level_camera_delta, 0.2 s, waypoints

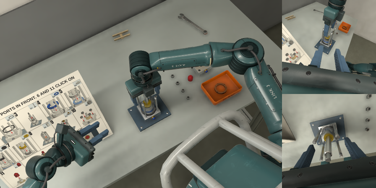R -80 882 465, -1 100 0, 88 0 48, 79. L -214 790 310, 58 47 66, 75 1 -66, 30. Base. Camera 1019, -10 88 47, 99 11 0

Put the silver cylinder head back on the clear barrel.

R514453513500500500507 L500500500 B500500500
